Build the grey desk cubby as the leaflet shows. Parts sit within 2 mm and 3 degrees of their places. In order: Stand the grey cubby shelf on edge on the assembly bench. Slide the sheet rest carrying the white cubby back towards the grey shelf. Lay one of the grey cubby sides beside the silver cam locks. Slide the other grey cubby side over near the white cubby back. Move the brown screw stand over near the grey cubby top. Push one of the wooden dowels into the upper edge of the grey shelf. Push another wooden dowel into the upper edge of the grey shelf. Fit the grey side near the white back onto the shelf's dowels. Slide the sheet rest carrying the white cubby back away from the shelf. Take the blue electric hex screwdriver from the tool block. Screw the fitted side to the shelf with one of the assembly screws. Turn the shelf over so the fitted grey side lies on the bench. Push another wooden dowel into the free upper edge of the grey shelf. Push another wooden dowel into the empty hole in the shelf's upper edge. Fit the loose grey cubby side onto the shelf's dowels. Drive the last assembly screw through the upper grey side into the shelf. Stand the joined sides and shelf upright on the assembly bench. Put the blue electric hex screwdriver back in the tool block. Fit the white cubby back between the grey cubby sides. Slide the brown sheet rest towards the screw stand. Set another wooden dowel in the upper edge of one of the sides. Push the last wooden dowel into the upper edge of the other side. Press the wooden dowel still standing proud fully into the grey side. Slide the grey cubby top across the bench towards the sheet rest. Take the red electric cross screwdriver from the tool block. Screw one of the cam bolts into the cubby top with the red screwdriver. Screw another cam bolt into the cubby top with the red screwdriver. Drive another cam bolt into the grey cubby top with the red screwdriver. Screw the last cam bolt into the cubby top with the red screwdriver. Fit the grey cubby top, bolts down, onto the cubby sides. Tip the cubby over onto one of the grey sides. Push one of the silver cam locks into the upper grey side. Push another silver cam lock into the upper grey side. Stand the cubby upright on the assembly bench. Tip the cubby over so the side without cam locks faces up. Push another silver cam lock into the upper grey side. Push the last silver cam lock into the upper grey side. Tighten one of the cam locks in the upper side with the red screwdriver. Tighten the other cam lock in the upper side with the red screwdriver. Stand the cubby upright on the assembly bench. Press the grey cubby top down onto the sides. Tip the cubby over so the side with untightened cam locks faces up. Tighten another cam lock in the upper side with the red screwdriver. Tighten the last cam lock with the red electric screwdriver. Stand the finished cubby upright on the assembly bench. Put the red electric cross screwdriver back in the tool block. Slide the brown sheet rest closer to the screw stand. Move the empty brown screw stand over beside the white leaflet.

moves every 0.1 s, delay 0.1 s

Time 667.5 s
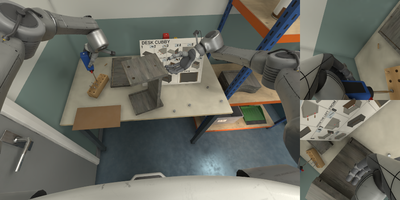C556 R524623389407491465491600499044t514520634i525580635m506581635r489581631e603576326 L409642410451585481535499406035t514478634i526427636m507426635r489426631e419547327 E495556

L499496498t508440468r500510497
Lt508440468
Lt508440468
Lt508440467
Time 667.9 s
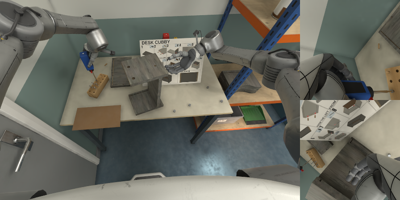C556 R524623389407491465491600499044t514520634i525580635m506581635r489581631e603576325 L409641410451585481535499406035t514478634i526427636m507426635r489426631e418546327 E495556

Lt508440467
Lt508440467
Lt508440467
L500498498t508440467
L500499498t508440467
L500500498t508440467
L500500498t508440467
L500500498t508440467
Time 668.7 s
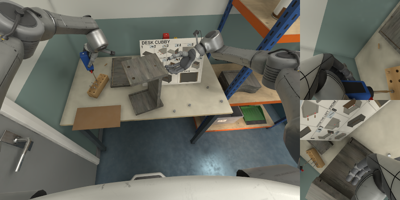C556 R524623389407491465491600499044t514520634i525580635m506581635r489581631e603576325 L409642410451585481535499406035t514478634i526427636m507426635r489426631e418547327 E495556

L500501498t508440467
L500502498t508440467
Lt508440467
L499503498t508440467
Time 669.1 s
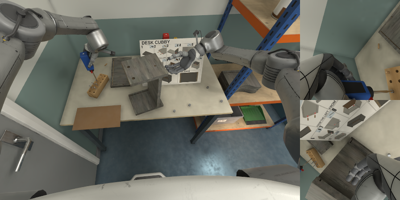C556 R524623389407491465491600499044t514520634i525580635m506581635r489581631e603576326 L409642410451585481535499406035t514478634i526427636m507426635r489426631e418548328 E495556

Lt508440467
Lt508440467
Lt508440467
Lt508440467
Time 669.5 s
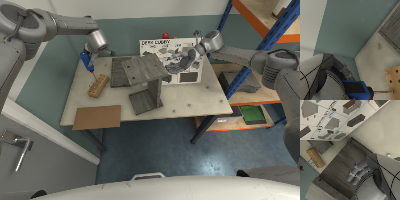C556 R524623389407491465491600499044t514520634i525580635m506581635r489581631e603576326 L409642410451585481535499406035t514478634i526427636m507426635r489426631e419548328 E495556

Lt508440467
Lt508440467
Lt508440467
Lt508440467
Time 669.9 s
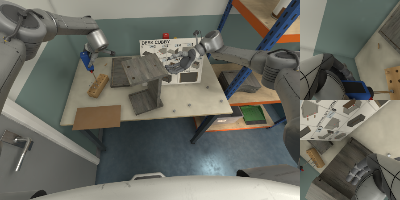C556 R524623389407491465491600499044t514520634i525580635m506581635r489581631e603576326 L409642410451585481535499406035t514478634i526427636m507426635r489426631e419548328 E495556

Lt508440467
Lt508440467
Lt508440467
Lt508440467
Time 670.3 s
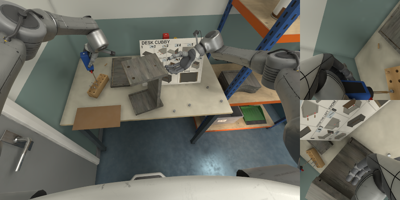C556 R524623389407491465491600499044t514520634i525580635m506581635r489581631e603576326 L409642410451585481535499406035t514478634i526427636m507426635r489426631e419548328 E495556

Lt508440467
Lt508440467
Lt508440467
Lt508440467
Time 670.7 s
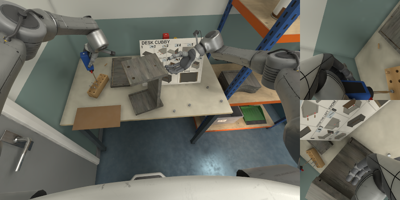C556 R524623389407491465491600499044t514520634i525580635m506581635r489581631e603576326 L409642410451585481535499406035t514478634i526427636m507426635r489426631e419548328 E495556

Lt508440467r500509498
Lt508440467
Lt508440467
Lt508440467
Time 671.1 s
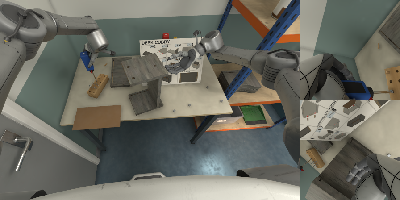C556 R524623389407491465491600499044t514520634i525580635m506581635r489581631e603576326 L409642410451585481535499406035t514478634i526427636m507426635r489426631e419548328 E495556

Lt508440467
Lt508440467
Lt508440467
L499502498t508440467
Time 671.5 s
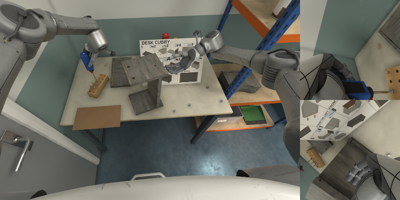C556 R524623389407491465491600499044t514520634i525580635m506581635r489581631e603576326 L409642410450585481535499406035t514478634i526427636m507426635r489426631e419548328 E495556

L499501498t508440467
L499499498501500499500t508440467
L499497497t508440467
L499496498t508440467
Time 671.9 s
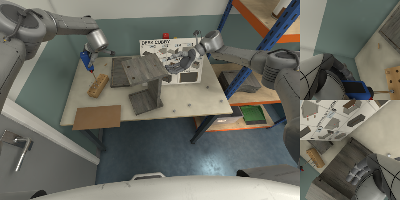C556 R524623389407491465491600499044t514520634i525580635m506581635r489581631e603576326 L409642410451585481535499406035t514478634i526427636m507426635r489426631e418548328 E495556

L499495498t508440467
L499496498t508440467r500510497
Lt508440467
L499499498t508440467
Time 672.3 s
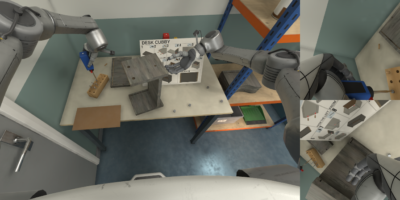C556 R524623389407491465491600499044t514520634i525580635m506581635r489581631e603576325 L409641410451585481535499406035t514478634i526427636m507426635r489426631e418546327 E495556

Lt508440467
Lt508440467
Lt508440467
Lt508440467
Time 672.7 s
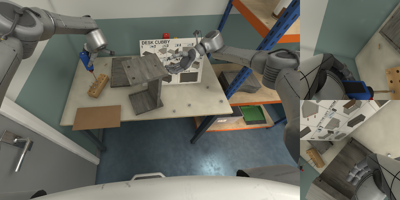C556 R524623389407491465491600499044t514520634i525580635m506581635r489581631e603576325 L408641410451585481535499406035t514478634i526427636m507426635r489426631e418547327 E495556

Lt508440467
Lt508440467
Lt508440467
Lt508440467
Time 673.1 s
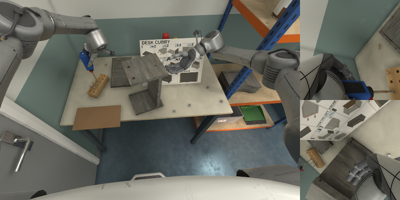C556 R524623389407491465491600499044t514520634i525580635m506581635r489581631e603576325 L408641410451585481535499406035t514478634i526427636m507426635r489426631e418547327 E495556

Lt508440467
Lt508440467
L501498498t508440467
Lt508440467
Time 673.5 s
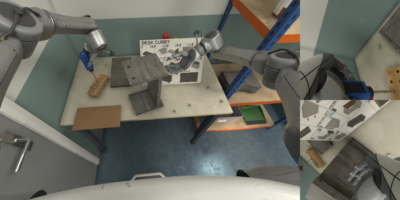C556 R524623389407491465491600499044t514520634i525580635m506581635r489581631e603576325 L408641410451585481535499406035t514478634i526427636m507426635r489426631e418547327 E495556

Lt508440467
L500499497t508440467
Lt508440467
L499499498t508440467
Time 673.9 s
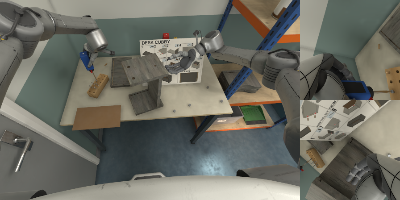C556 R524623389407491465491600499044t514520634i525580635m506581635r489581631e603576325 L409642410451585481535500406035t514478634i526427636m507426635r489426631e418547327 E495556

L499500498t508440467
L500500498t508440467
Lt508440467
L500500498t508440467
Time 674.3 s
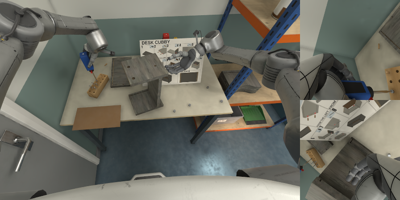C556 R524623389407491465491600499044t514520634i525580635m506581635r489581631e603576326 L409642410451585481535500406035t514478634i526427636m507426635r489426631e418547327 E495556

Lt508440467
Lt508440467
L499500498t508440467
Lt508440467
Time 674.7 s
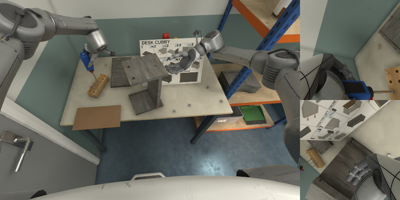C556 R524623389407491465491600499044t514520634i525580635m506581635r489581631e603576326 L409642410451585481535500406035t514478634i526427636m507426635r489426631e418547327 E495556

Lt508440467
Lt508440467
Lt508440467
Lt508440467
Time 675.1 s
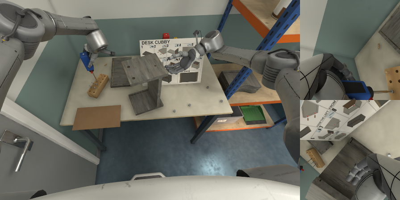C556 R524623389407491465491600499044t514520634i525580635m506581635r489581631e603576326 L409642410451585481535500406035t514478634i526427636m507426635r489426631e418547327 E495556

L500500498t508440467
L500501498t508440467
Lt508440467
L499501498t508440467
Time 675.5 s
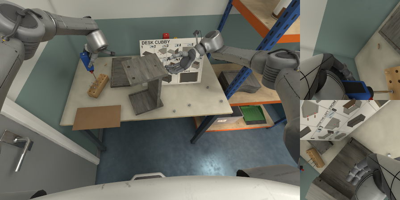C556 R524623389407491465491600499044t514520634i525580635m506581635r489581631e603576326 L409642410451585481535500406035t514478634i526427636m507426635r489426631e418548327 E495556

Lt508440467
L499500498t508440467
L499498498t508440467
L499497498t508440468
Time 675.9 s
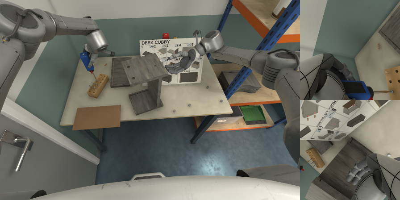C556 R524623389407491465491600499044t514520634i525580635m506581635r489581631e603576326 L409642410451585481535500406035t514478634i526427636m507426635r489426631e418548327 E495556

L500495498t508440468
L500493498t508440467m499519492
L500492498t508440467
L499492498t508440468
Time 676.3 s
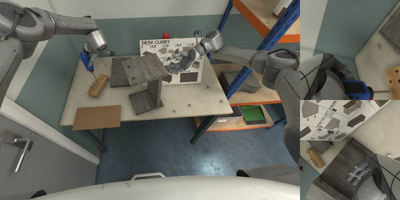C556 R524623389407491465491600499044t514520634i525580635m506581635r489581631e603576325 L409642410451585481535499406035t514478634i526427636m507426635r489426631e418546327 E495556

L500492498t508440468
L500491498t508440468
L500490498t508440468
L500490498t508440468
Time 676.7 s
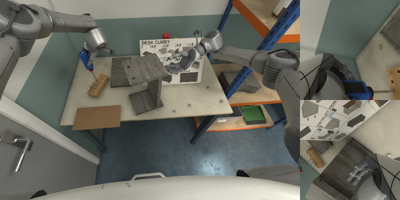C556 R524623389407491465491600499044t514520634i525580635m506581635r489581631e603576325 L409639410451585481535500406035t514478634i526427636m507426635r489426631e417545327 E495556

L500490498t508440468
L500491498t508440468
L500492498t508440468
L500494498t508440468
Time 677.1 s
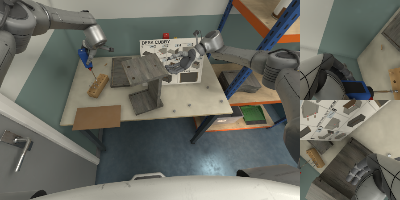C556 R524623389407491465491600499044t514520634i525580635m506581635r489581631e603576325 L409636410451585481535500406035t514478634i526427636m507426635r489426631e416542327 E495556

Lt508440468
Lt508440468
Lt508440468
Rt500499500i500501500m500501500r500501500 Lt508440468
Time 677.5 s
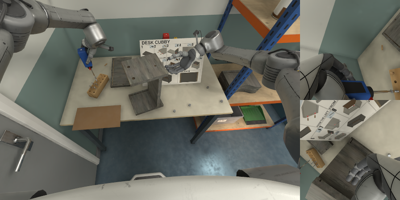C556 R524623389407491465491600499044t514520634i525580635m506581635r489581631e603576325 L409635410451585481535499406035t514478634i526427636m507426635r489426631e416541326 E495556

R503499494496500501500 L500495498t508440468
R508500488491500503500e497504500 L500491498t508440468
R513502482486500505500 L500487498t508440468
R516502479484499506500 L500487498t508440468
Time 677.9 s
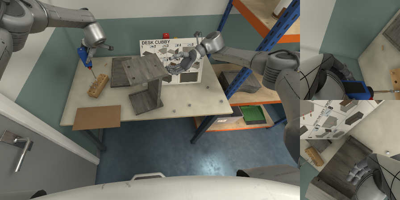C556 R526623387407487466489599493046t514520634i525581635m506582635r489582631e604576325 L409634410451585481535499406035t514478634i526427636m507426635r489426631e416540326 E495556

R517503477482499506500 L500487498t508440468
R516502477481499507500 L500487498t508440468
R516502476481499507500 L500485498t508440468
R515502476482499507500 L500483498t508440468
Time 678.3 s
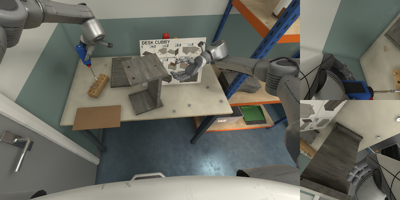C556 R533624379409472471481593468046t514519634i525581635m506582635r489582631e607581321 L409629410451585481535500406035t514478634i526427636m507426635r489426631e415537326 E495556

R513502476482500508500 L499478499t508440468
R510502477482500508500 L500474498t508440468
R505500478482500508500 L503471497t508440468
R501500479482500508500 L507469496501501501500t508440468
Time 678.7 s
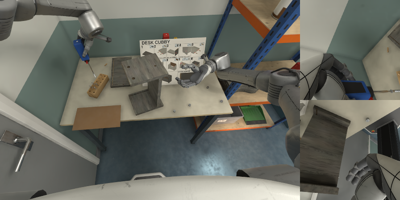C556 R539625370412456481472579445046t514519634i525581635m506582635r489582631e610587316 L409621410451585482535500406035t514478634i526427636m507426635r489426631e413532325 E495556

R496500480482501508500 L516467495502503502500t508440468r499509497
R493499480482502509500 L526467492504504503500t508440468
R492499481483502509500e501514490 L532467490505505503500t508440468e517474498
R492499481483502509500 L534467489505505504500t508440468
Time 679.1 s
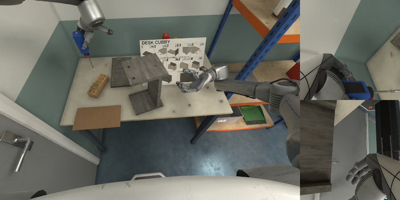C556 R538624363418443495463558428046t514519634i525581635m506582635r489582631e613593311 L415609408449585486531503405035t514478634i526427636m507426635r489426631e415522323 E495556

R491499481483502509500 L534467490504505504500t508440468
R490499480482502509500 L535468490504505503500t508440468
R490498481482502508500 L534469489504506503500t508440468
R490498481482502508500 L534470488504506503500t508440468
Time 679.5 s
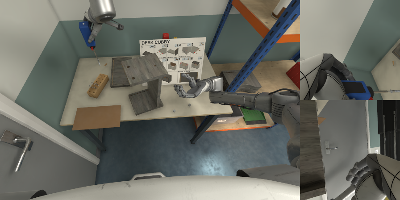C556 R535624357426434513455533417046t514519634i525581635m506582635r489582631e616598305 L429596406444583496524512404035t514478634i526427636m507426635r488426631e421509321 E495556

R491498481483502508500 L535471488503506502500t508440468
R491498481483502509500e503511486 L536472488502507502500t508440468
R491498481482502509500 L536472488502507502500t508440468
R490498481482502509500 L536473487501507502500t508440468
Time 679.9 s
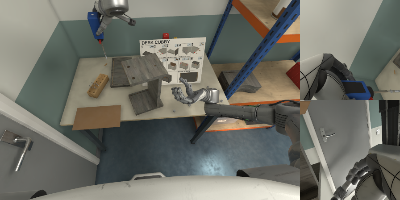C556 R532623351435432533450506413046t514519634i525581635m506582635r489582631e619603298 L444585402441580506514517402035t514478634i526427636m507426635r488426631e427500319 E495556

R490497482483501508500 L536474487501507502500t508440468
R489497483483501508500 L536474487501508502500t508440468
R489497486483501509500 L537473487501508501500t508440468
R488497489483501509500 L537473487501507501500t508440468
